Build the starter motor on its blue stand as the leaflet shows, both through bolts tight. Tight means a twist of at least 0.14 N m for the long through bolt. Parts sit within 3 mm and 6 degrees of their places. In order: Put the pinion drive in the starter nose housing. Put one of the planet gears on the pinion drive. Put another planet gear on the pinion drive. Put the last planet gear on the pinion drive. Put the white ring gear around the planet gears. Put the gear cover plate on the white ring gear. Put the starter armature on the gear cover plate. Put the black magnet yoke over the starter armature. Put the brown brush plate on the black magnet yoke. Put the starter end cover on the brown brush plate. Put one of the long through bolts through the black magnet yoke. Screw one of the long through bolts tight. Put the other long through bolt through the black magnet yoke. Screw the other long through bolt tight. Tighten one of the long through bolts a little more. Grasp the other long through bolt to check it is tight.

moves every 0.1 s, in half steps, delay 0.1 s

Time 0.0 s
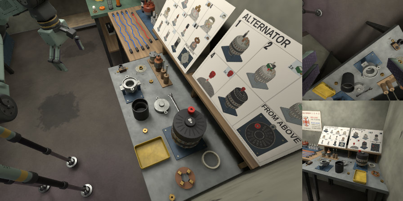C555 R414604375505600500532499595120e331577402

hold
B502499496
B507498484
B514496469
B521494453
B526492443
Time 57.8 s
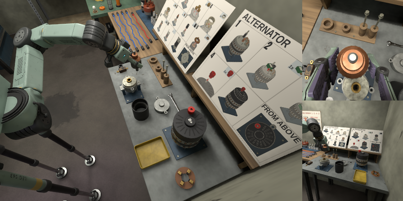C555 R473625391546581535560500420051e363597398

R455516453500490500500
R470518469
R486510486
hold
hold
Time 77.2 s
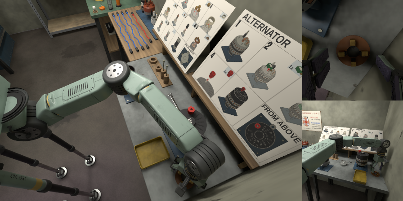C555 R526657274499600501578501437088e468598342

hold
hold
R500516500499498498500
R502532499499496498500
R500538500
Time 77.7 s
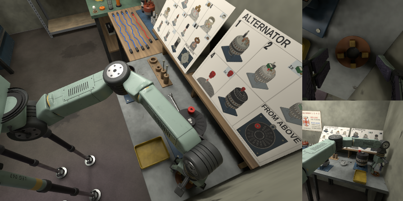C555 R526659274500600500578500438087e468599343

R500530500500500500484
R500516500500502500500
R500506500500504500500
hold
hold
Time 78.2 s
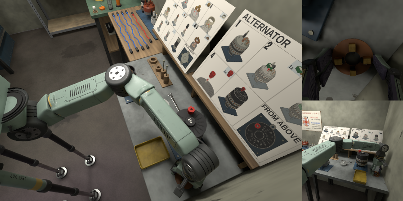C555 R526664274500600500578500437077e468602344

hold
R500500500500500500493
R500500500500500500504
hold
hold
R501472502
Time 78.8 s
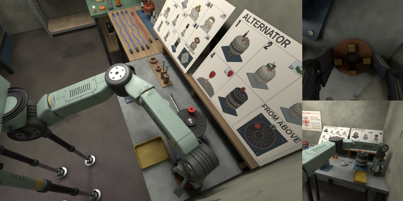C555 R526664274500600500578500437076e468602344

R499440503
R496410508
R492396513
R488390522500498500500
R482394531
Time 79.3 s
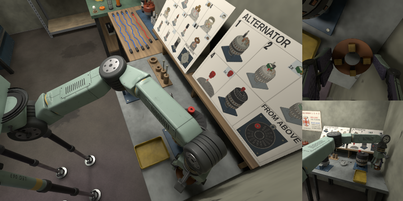C555 R525644276500600500578499437076e466594344

R477398542500498500500
R472402552501496502500
R464414562501496502500
R460422570501496502500
R455434578499494503500
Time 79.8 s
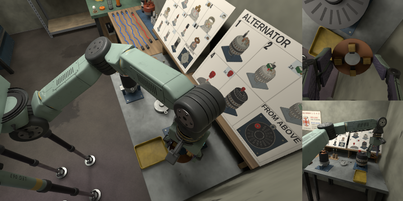C555 R518619289501600500579499439076e458581351

R452442587499494503500
R450454591501494502500
R446462593501494502500
R446472593501494502500
R445480599501494502500
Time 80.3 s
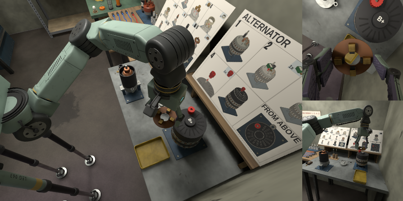C555 R504606312500600500583499444076e443576367

R445488601499492503500
R443492602499492503500e422506559
R445498601501494502500e420510553
R445504601501494502500e421516550
R445508599499494503500
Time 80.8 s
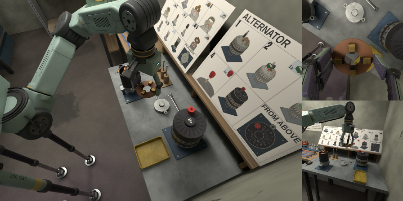C555 R490603339500600500586500449076e422577384

R444512600499492503500
R444516597500492500500e416514532
R445522599500494500500e405502522
R445524599501494502500e411512521
R448528595501494502500e416510515
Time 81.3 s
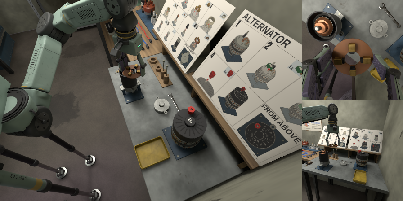C555 R475607365500600499589500454076e399581394

R452536587500494500500e421506507
R458540574500494500500e432514506
R475544545
R493542514
R500528500
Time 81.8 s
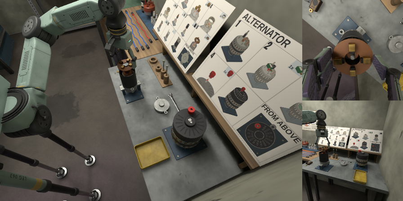C555 R465618383500600499591500458076e381586397

hold
hold
hold
R500500500500502500500
R500502500
R499504498502504499500
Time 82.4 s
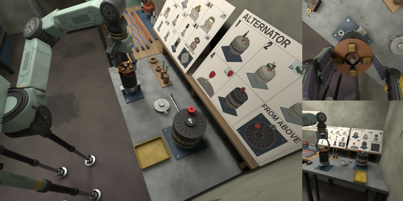C555 R465620383500600499590500457076e381588397

R499506498
R499508498
R500510500
R500512500
R500510500
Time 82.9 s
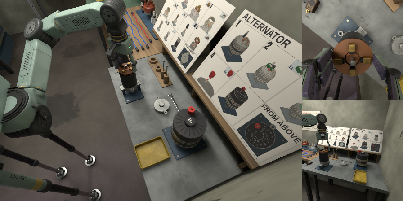C555 R465622383500600500590500456076e380589398

R500510500
R500510500
hold
hold
hold
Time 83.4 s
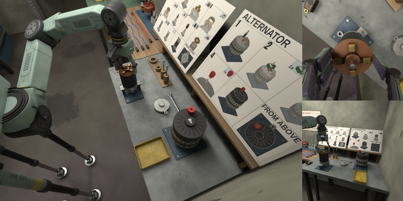C555 R465625383500600500590500456076e380590398

R500500500500500500510
R500500500500500500508
hold
hold
R502486499
R502460499
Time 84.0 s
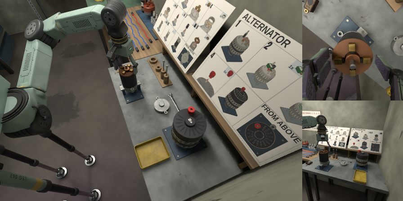C555 R465625383500600500590500456084e380590398

R517442489500502500500
R542434472
R565456457501502502460
R580494447501502502460
R584530446500504500460
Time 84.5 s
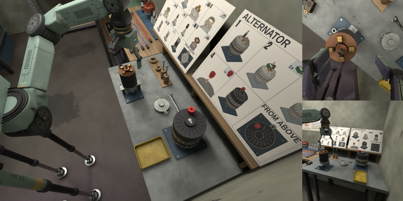C555 R473612378500600500589500455084e390583395

R583550448501504497460
R576562452
R571570455499502498500
R566580459e561526491
R561588462501502497500
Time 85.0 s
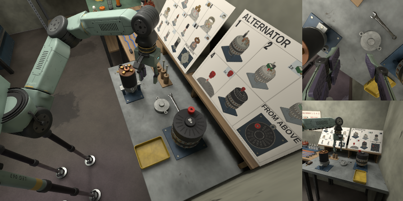C555 R493624364499600500588501453045e411586393

R548590468501502497500
R537588476
R525578483
R513562491
R505538497502502499500
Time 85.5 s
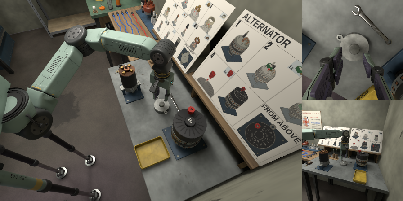C555 R505647357500600500588500452039e422594391

R500516500
hold
hold
hold
R500514500497496499500
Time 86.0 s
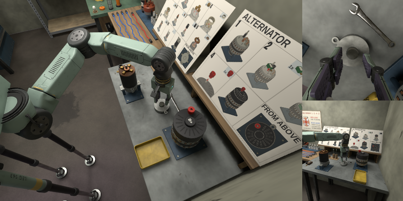C555 R506652356500600501587500451039e423597392

R500528500497494499500
R500532500
R499526498500500500478
R500514500500502500500
R500506500500504500500
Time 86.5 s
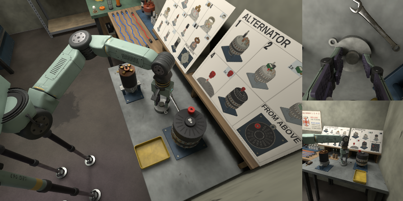C555 R506658356500600499588500453034e423600392

R500500500
hold
hold
R498474501
R498446501
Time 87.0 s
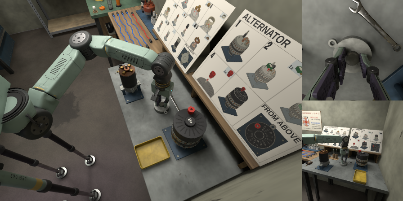C555 R506658356500600499587500451026e423600393

R493418504
R488404508
R480398513
R472398519
R463404524500502500500
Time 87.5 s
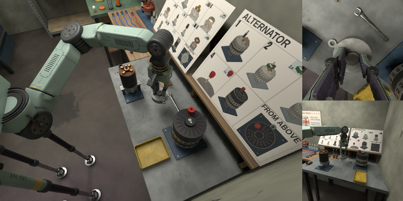C555 R503635359501600499587499452026e420590391

R455408530
R448416537
R440426540
R432436545
R425446550501502502500
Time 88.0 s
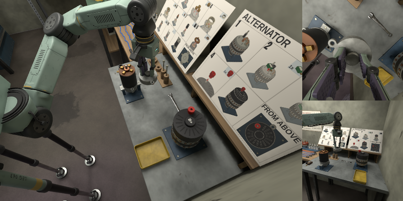C555 R489612368501600499587499451026e408581391

R420462553
R417476555498502501500
R422500552498502501500
R435524543
R463538524e456520510
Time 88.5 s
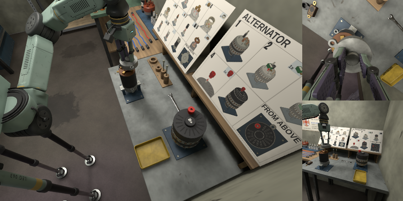C555 R468606381501600499586498449026e388582395

R485538510
R498522501
hold
R500500500
hold
hold
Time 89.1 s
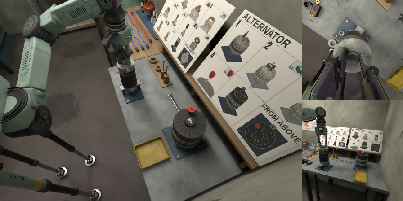C555 R465612383501600499586499449026e382585397

R501504497
R499508496501502502500
R499510498
R500510500
R500510500e496496498
R500510500e491488494
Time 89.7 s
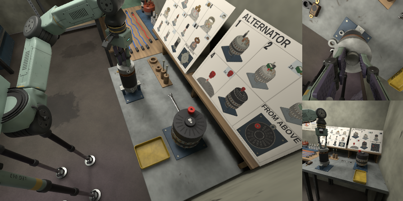C555 R465614383500600500586500448026e382586397

R499510498e488484493
R500510500e491486494
hold
hold
hold
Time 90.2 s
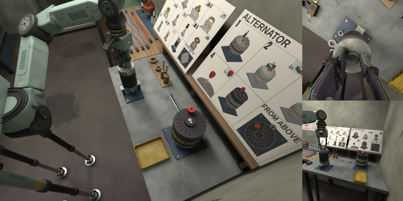C555 R465617383500600500586500448026e380583396

R500502500500500500510
R500502500500500500508
hold
hold
R503488501500496500500
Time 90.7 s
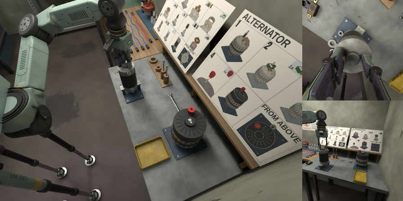C555 R465617383500600499586500448034e380583396

R507468503500488500500
R518462509500470500500
R531470518500448500500
R542486523501434502486
R544496523501428502500
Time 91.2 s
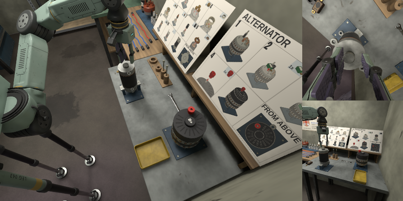C555 R469610385500600499595500468034e384578393

R544502523502428499500e535486491
R544506523502428499500e538502499
R543510522502430499500e539502498
R544512523502428499500e537498495
R544512523502428499500e540512500
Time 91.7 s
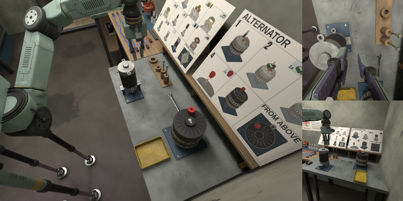C555 R481611391499600499594501533020e394575391

R544514523502430499500e542516501
R544518523502430499500
R544516523502428499500
R544518523502428499500
R543520522502430499500
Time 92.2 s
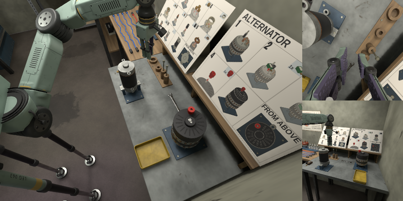C555 R492615397499600500554501584020e406577390

R544522523502428499500
R544522523502428499500
R543526525502430499500
R539528522502434499500
R531528518502448499500
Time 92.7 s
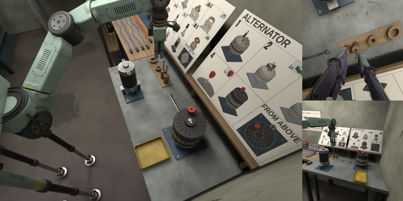C555 R504621403499600500491500600020e418578387

R524526511501462497500
R514520507499478498500
R505508504500490500500
hold
hold
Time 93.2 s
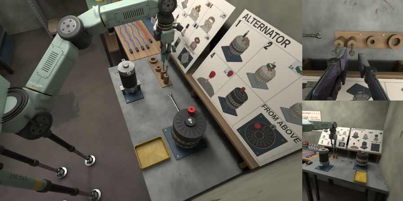C555 R509626406500600499461500592020e423581386

hold
R500514500
R499526498502502499500
R499528498
R500520500500502500479
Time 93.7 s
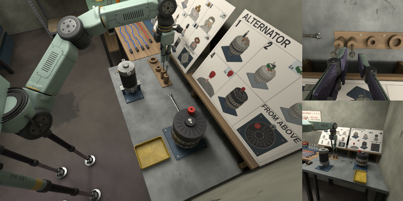C555 R509629406500600500462500592020e422582386

R501512502
R500506500499504498500
R500500500
R500500500500502500500
hold
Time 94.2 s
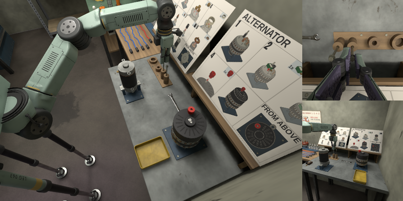C555 R509632406501600500464500593007e421583387

R500500500
R498494501
R500474500
R500452500
R500436500
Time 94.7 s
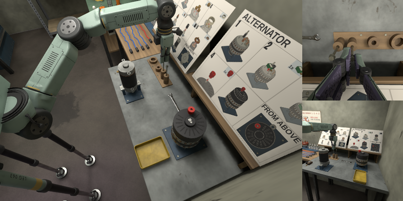C555 R509630406500600500464500593006e422583387

R497432499500498500500
R485428496501482494500
R470428491501464487500e449476510
R451432487500446481500e419490530
R438442486497432481500e408502535
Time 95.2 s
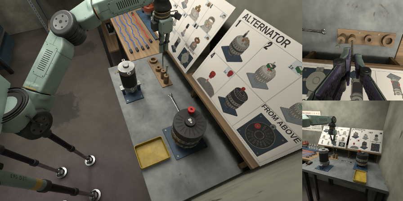C555 R506612405505600501452501588006e419575385

R433450486493426483500e412502527
R432454485488426486500e422502520
R431456483486424490500e426490508
R428458483486422493500e433490504
R431462483485424496500e442496503
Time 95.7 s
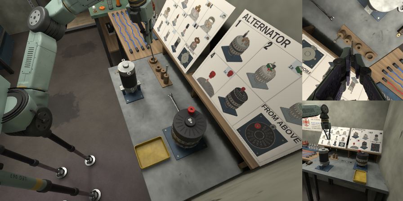C555 R489598401519598504409516539006e395574391

R431462483482424495500e450508507
R428464483482422495500e455514508
R428468483482424498500e458516506
R428470483483424499500e460514505
R430474484483424499500e462514504
